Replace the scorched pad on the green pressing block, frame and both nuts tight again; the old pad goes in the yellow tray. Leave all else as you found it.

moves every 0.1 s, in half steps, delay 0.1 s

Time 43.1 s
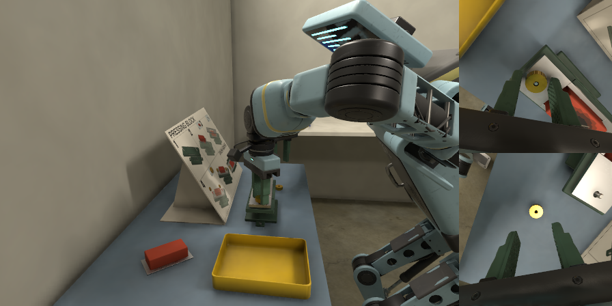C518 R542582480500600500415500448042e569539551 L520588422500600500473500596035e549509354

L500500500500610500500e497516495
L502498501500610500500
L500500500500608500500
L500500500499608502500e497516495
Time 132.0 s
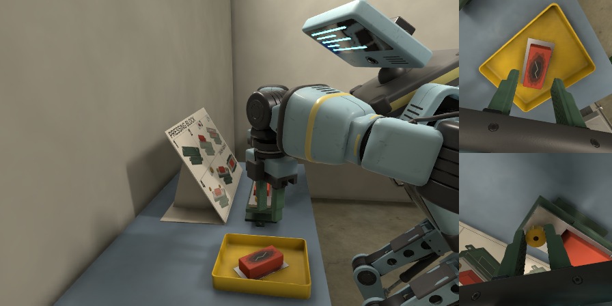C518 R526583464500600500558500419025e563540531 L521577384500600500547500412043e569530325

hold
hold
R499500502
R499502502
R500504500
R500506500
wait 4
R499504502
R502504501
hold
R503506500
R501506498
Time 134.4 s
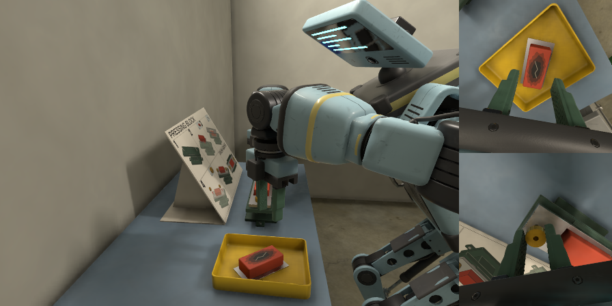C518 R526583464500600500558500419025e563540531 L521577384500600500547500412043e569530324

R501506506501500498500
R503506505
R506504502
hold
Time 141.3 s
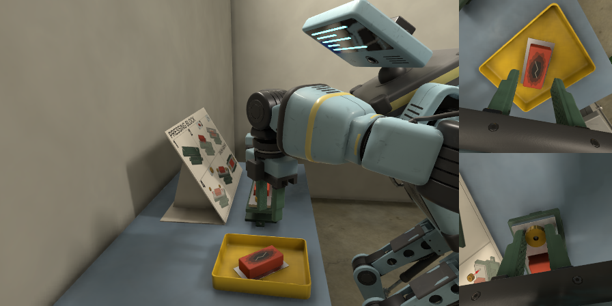C518 R526586464500600501598500480025e563543530 L521577384500600500547500412043e569530324

R498502499498406499509
R498502499498392499500
R500500500500392500500
R500500500500392500500
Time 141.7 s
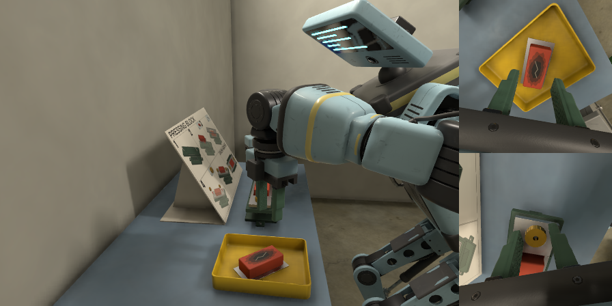C518 R526586464500600500594500535034e563543530 L521577384500600500547500412043e569530325

R500500500500392500500
R500500500500390500500
R500500500500390500500
R500500500501392498500
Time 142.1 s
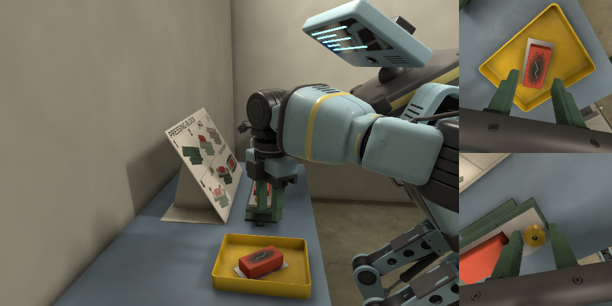C518 R526586464500600500537500593034e563542530 L521577384500600500547500412043e569530325

R500500500501392498500
R500500500500390500500
R500500500498390499500
R500500500498392499500
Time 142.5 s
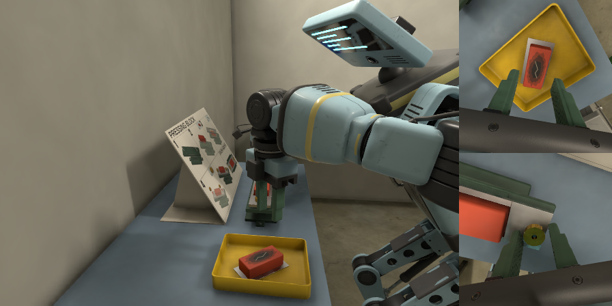C518 R526586464500600501465499594034e563541530 L521577384500600500547500412043e569530325

R500500500500392500500
R500500500500392500500
R500500500500390500500
R500500500500390500500
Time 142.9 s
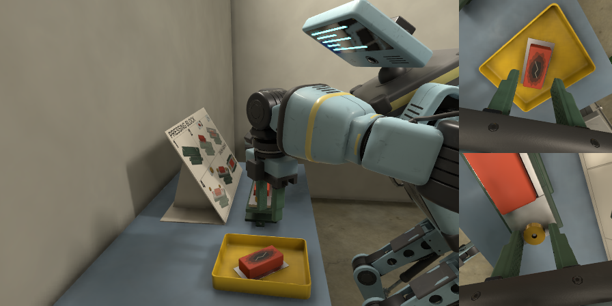C518 R526586464500600501407500537034e563541530 L521577384500600500547500412043e569530325

R500500500501392498500
R500500500500392497500
R500502500498390499500
R500502500500390500500
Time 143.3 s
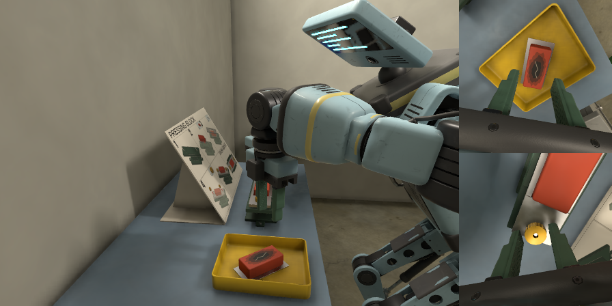C518 R526586464500600501410500456034e563541530 L521577384500600500547500412043e569530325

R500500500501392498500
R500500500501392498500
R500500500500392500500
R500500500500392500500
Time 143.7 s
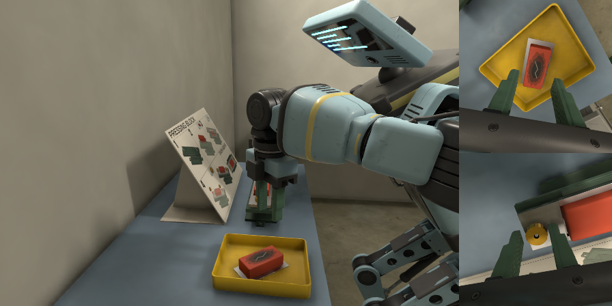C518 R526587464500600501482501402034e563540530 L521577384500600500547500412043e569530325

R500500500500390500500
R500500500501390498500
R500500500501398498500
R500500500498438499500
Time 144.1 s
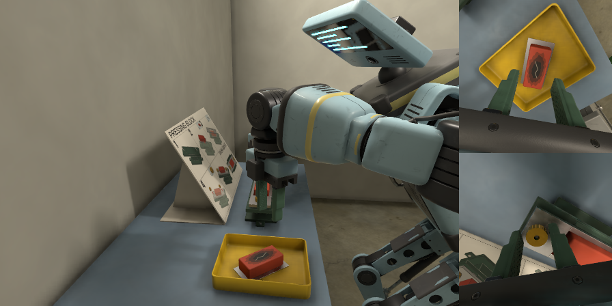C518 R526587464500600501561500421034e563540531 L521577384500600500547500412043e569530325

R500500500500480500500
hold
R500500500500500500500
hold
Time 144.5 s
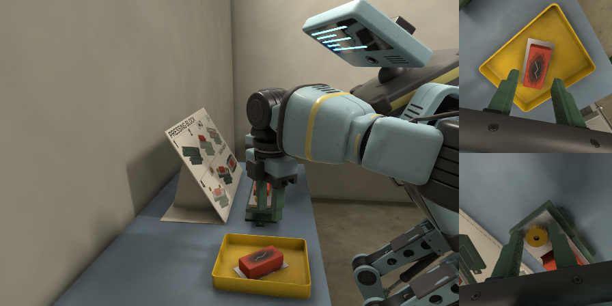C518 R526587464500600501581500441034e563540530 L521577384500600500547500412043e569530325

R500500500500508500485
R500500500500546500500
R500500500500588500500
R499500502500608500500
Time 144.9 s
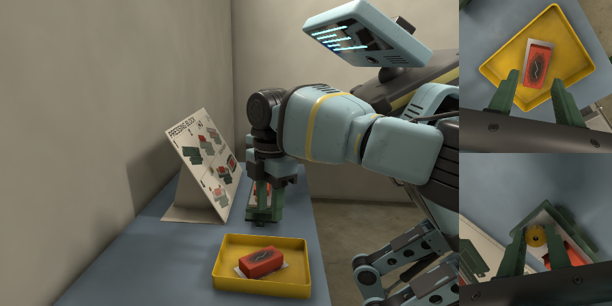C518 R527587464500600500571500430025e563540530 L521577384500600500547500412043e569530325

R498500503502610501500
R498500503502610501493
R498500503500610503504
R498500503502610501500
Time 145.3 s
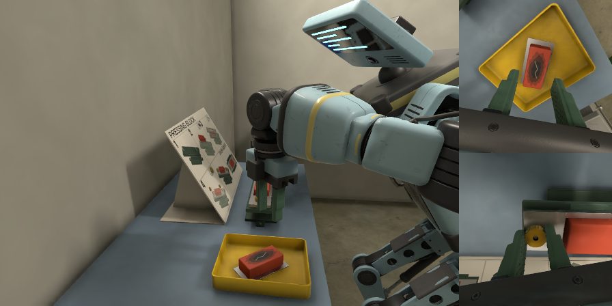C518 R527587463501600500508500400025e563541530 L521577384500600500547500412043e569530324

R496500505502610501500
R496500505502612501500
R496500505502612501500
R498500506502610501500
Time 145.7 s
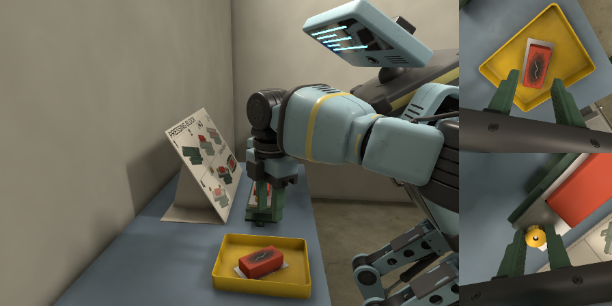C518 R527587463501600500431500427025e563541530 L521577384500600500547500412043e569530324

R498500506502610501500
R498500506502610501500
R499500507502610501500
R499500507502610501500
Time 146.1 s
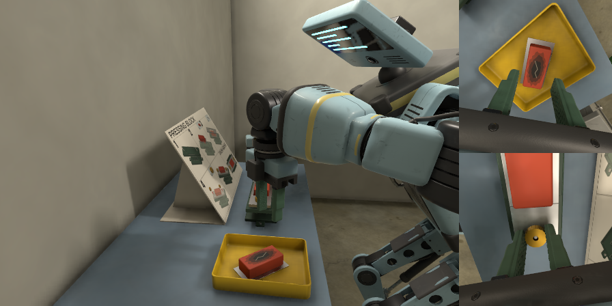C518 R526587463500600499401500513025e563542530 L521577384500600500547500412043e569530324

R501500506503612500500
R501500506503612500500
R501500506503610500500
R501500506502610501500
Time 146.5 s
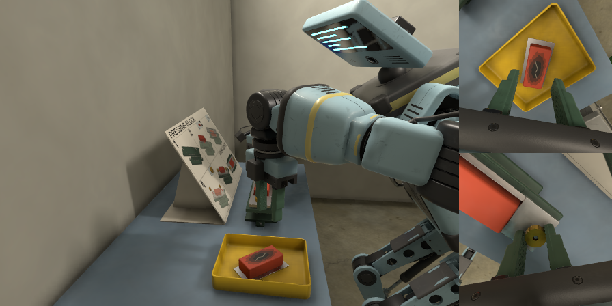C518 R526587463500600500435500576025e563542530 L521577384500600500547500412043e569530325

R502500504502610501500
R502500504501610498500
R502500504501610498500
R502500504503610500500
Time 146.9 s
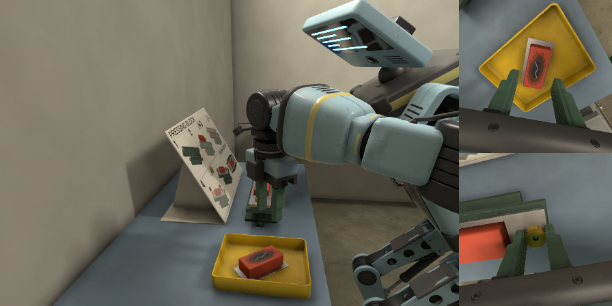C518 R526587463500600500523500597025e563543530 L521577384500600500547500412043e569530325

R503500502502610501500
R502500501500610500500e500498500
R502500501500610500500
R502500501500610500500
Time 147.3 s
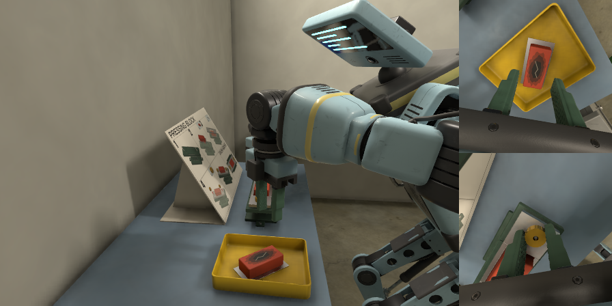C518 R526587464500600500582500557025e563543530 L521577384500600500547500412043e569530325

R502500501500600500500
R499500502500562500500
R499500502500522500500
hold
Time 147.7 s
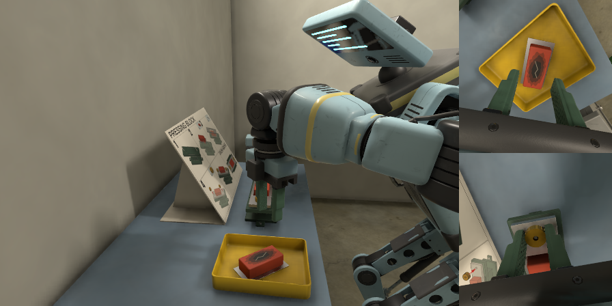C518 R526587464500600500598500482025e563544530 L521577384500600500547500412043e569530325

hold
R499500502500454500510
R499500502500406500509
R499500502500392500500
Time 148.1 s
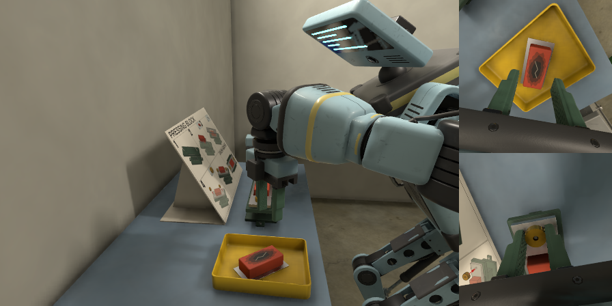C518 R526587464500600500599500485025e563544530 L521577384500600500547500412043e569530325

R500500500501390498500
R500500500501390498500
R502500501500392500500
R502500501498392499500
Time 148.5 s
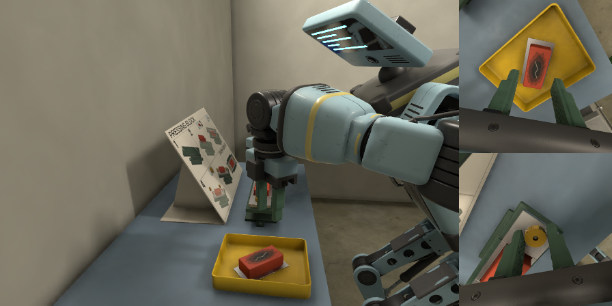C518 R526587464500600501571499570034e563543530 L521577384500600500547500412043e569530325

R500500500501390498500
R500500500500390500500
R500500500500392500500
R500500500500392500500
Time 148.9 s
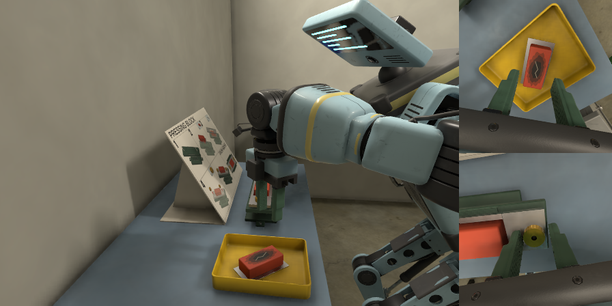C518 R526587464500600500496500600034e563542530 L521577384500600500547500412043e569530325

R500500500501390498500
R500500500501390498500
R498500499498392499500
R500500500498392499500
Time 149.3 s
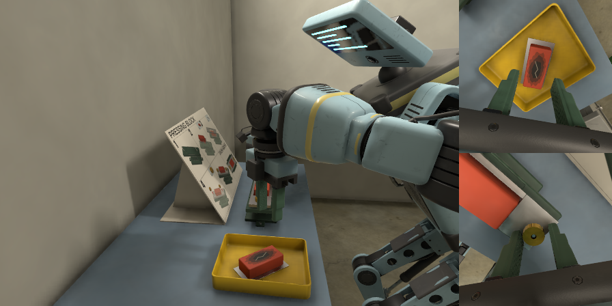C518 R526587464500600501430499572034e563541530 L521577384500600500547500412043e569530325

R500500500500392500500
R500500500500392500500
R500500500501390498500
R500500500501390498500
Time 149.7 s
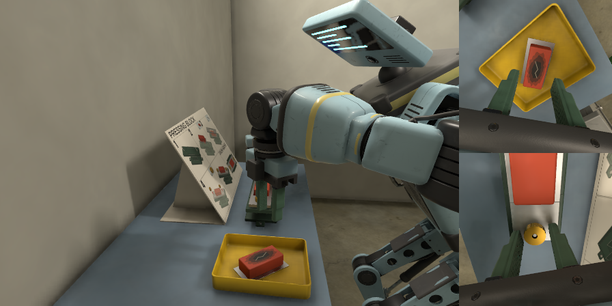C518 R526587464500600500401500486034e563541531 L521577384500600500547500412043e569530325

R500500500498392499500
R500500500498392499500
R500500500501392498500
R500500500501390498500
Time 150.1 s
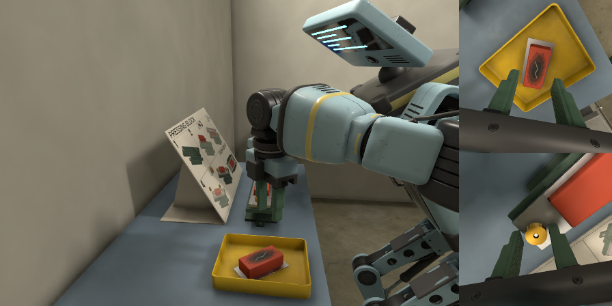C518 R526587464500600500444500417034e563541531 L521577384500600500547500412043e569530325

R500500500500390500500
R500500500500392500500
R500500500500392500500
R500500500501390498500
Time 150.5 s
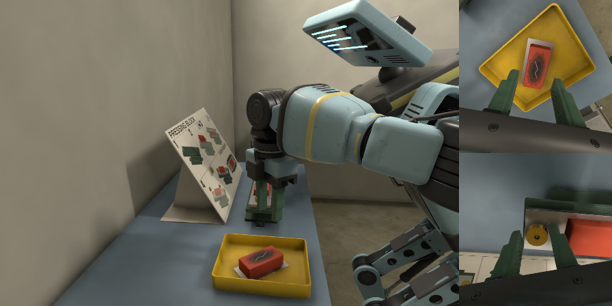C518 R526587464500600500514500401034e563540531 L521577384500600500547500412043e569530325

R500500500501398498500
R500500500498438499500
R500500500500480500500
hold
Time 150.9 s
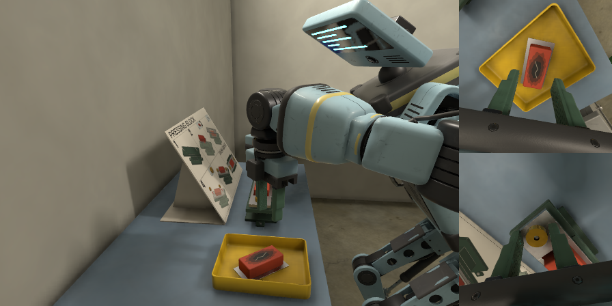C518 R526587464500600500580500440034e563540531 L521577384500600500547500412043e569530325

R500500500500500500500
hold
R500500500500508500485
R500500500500546500500
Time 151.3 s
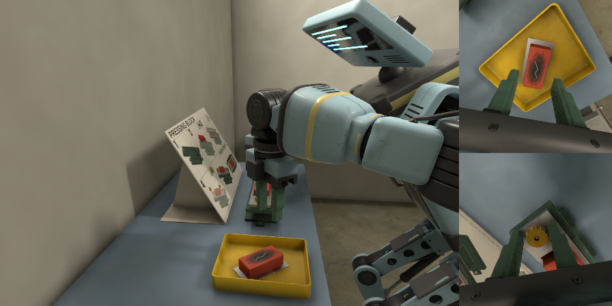C518 R526587464500600500581500441034e563540531 L521577384500600500547500412043e569530325

R500500500500588500500
R499500502502606501500
R498500503502610501500
R498500503500610503494
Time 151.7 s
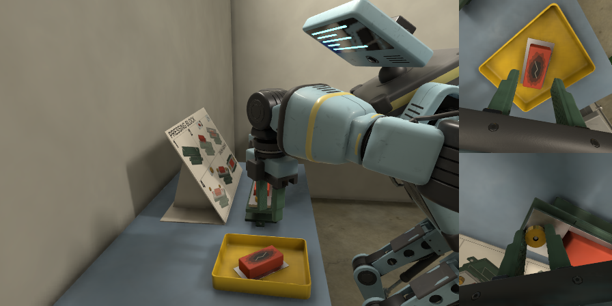C518 R527587463501600500538500408025e563540530 L521577384500600500547500412043e569530324

R498500503500610503500
R498500503502612501500
R498500503502612501500
R496500505502610501500
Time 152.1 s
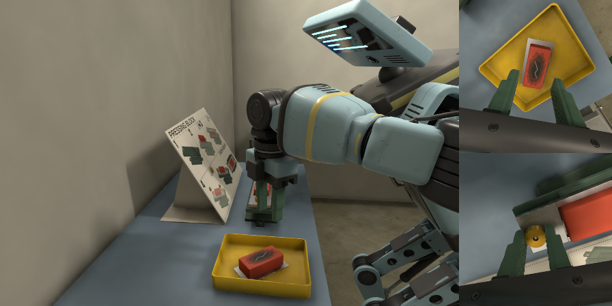C518 R527587463500600500457500410025e563541530 L521577384500600500547500412043e569530324

R498500506502610501500
R498500506502610501500
R498500506502610501500
R498500506502612501500
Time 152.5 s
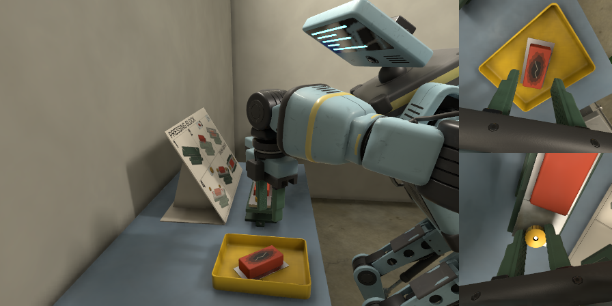C518 R526587463501600500404501471025e563541530 L521577384500600500547500412043e569530324

R499500507502612501500
R499500507502610501500
R501500506502610501500
R501500506503610500500
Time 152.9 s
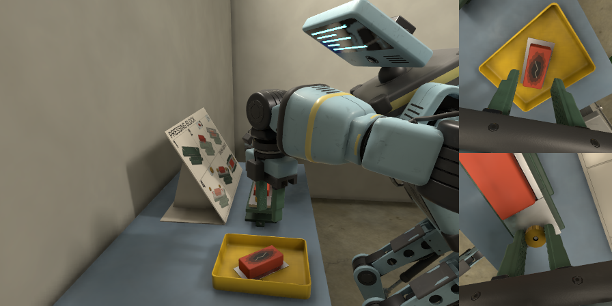C518 R526587463500600499415501552025e563542530 L521577384500600500547500412043e569530324

R501500506503610500500
R501500506503610500500
R502500504503610500500
R502500504503610500500
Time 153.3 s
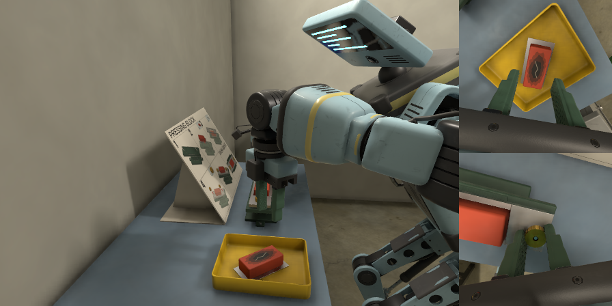C518 R526587463500600499481501598025e563543530 L521577384500600500547500412043e569530325

R502500504503610500500
R502500504503610500500
R503500502503610500500e500496500
R502500501502610501500
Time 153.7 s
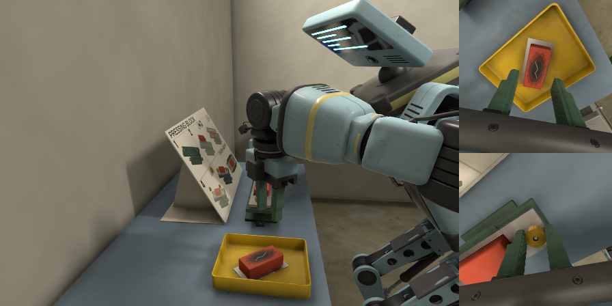C518 R526587464500600500560500580025e563544530 L521577384500600500547500412043e569530325

R502500501500610500500
R502500501500610500500
R502500501500602500500
R500500500500564500500
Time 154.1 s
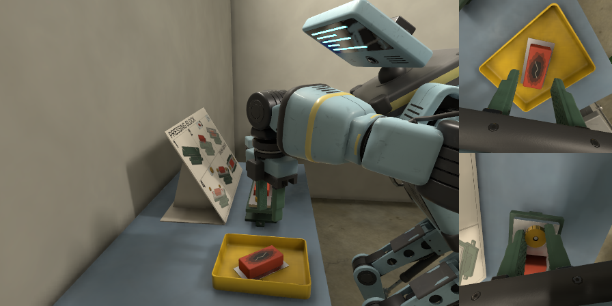C518 R526587464500600500600500508025e563544530 L521577384500600500547500412043e569530325

hold
hold
hold
R499500502500454500510
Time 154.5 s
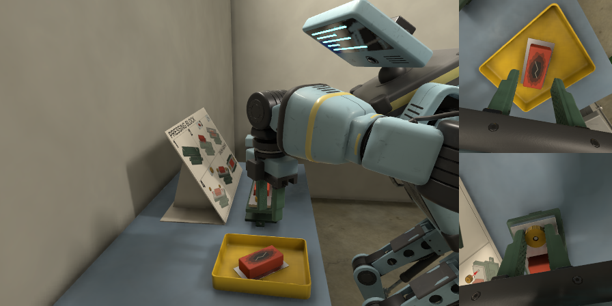C518 R526587464500600500598500480025e563544530 L521577384500600500547500412043e569530325

R499500502500408500500
R500500500500392500500
R501500498500390500500
R500500500501390498500
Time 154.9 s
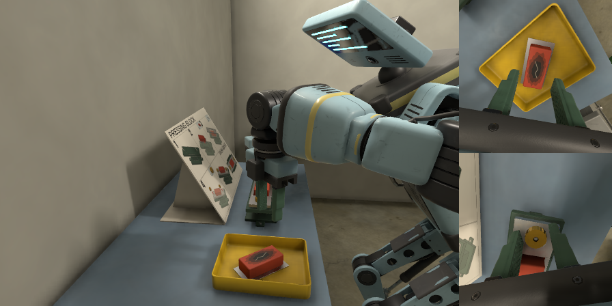C518 R526587464500600500594500535035e563544530 L521577384500600500547500412043e569530325

R500500500501392498500
R500500500500392500500
R500500500498390499500
R500500500498392499500
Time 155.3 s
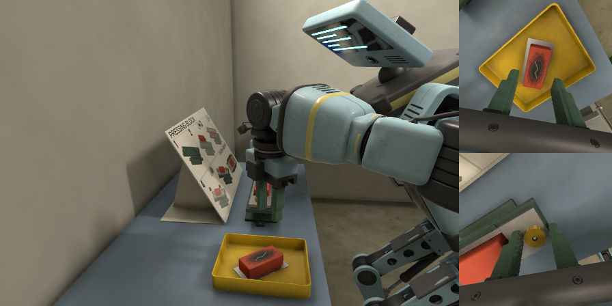C518 R526587464500600501537499593035e563543530 L521577384500600500547500412043e569530325

R500500500500392500500
R500500500500390500500
R500500500500390500500
R500500500500392500500
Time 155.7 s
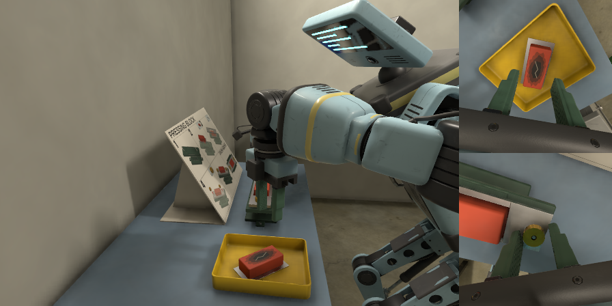C518 R526587464500600500466500594035e563542530 L521577384500600500547500412043e569530325

R500500500500392500500
R500500500500392500500
R500500500501392498500
R500500500501390498500
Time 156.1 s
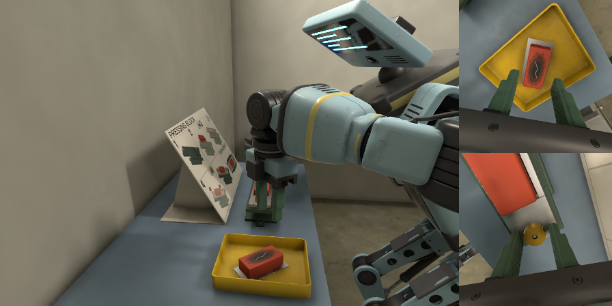C518 R526587464500600500404500528035e563541531 L521577384500600500547500412043e569530325

R500500500498390499500
R500500500498392499500
R500500500501392498500
R500500500501390498500
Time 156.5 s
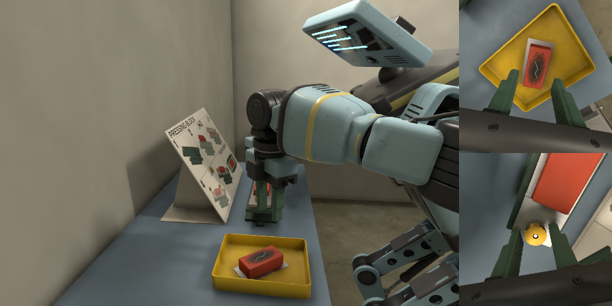C518 R526587464500600500415500447035e563541531 L521577384500600500547500412043e569530325

R500500500500390500500
R500500500500392500500
R500500500501392498500
R500500500501392498500
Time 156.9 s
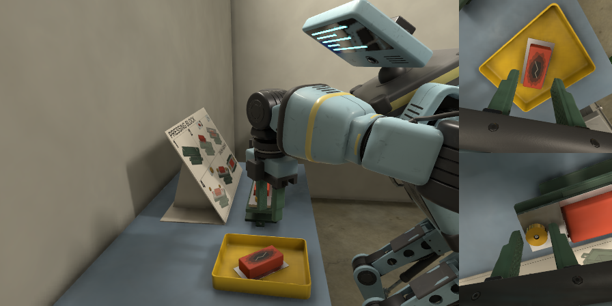C518 R526587464500600500483500402035e563541531 L521577384500600500547500412043e569530325

R500500500498390499500
R500500500498390499500
R500500500500400500500
R500500500500438500500
